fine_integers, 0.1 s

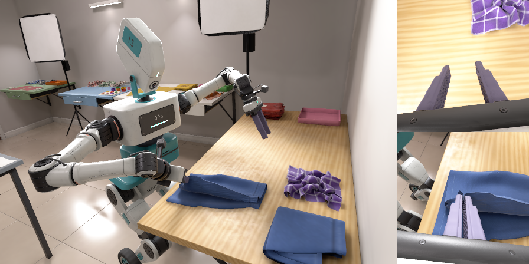R 404 -118 855, -21 72 -66, 96 29 1, 4. L 520 310 911, 42 9 -90, 24 -97 2, 49. Base. Camera 1001 -646 1369, -64 67 -38, 75 66 -8
40424,-11784,85545,-14259,-19189,-6483,442,51975,30999,91123,-30068,-3785,-6780,4861,0,0,0

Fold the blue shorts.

40792,-12775,85221,-13606,-18122,-7122,604,51979,30997,91112,-30060,-3785,-6774,4861,16,1,1
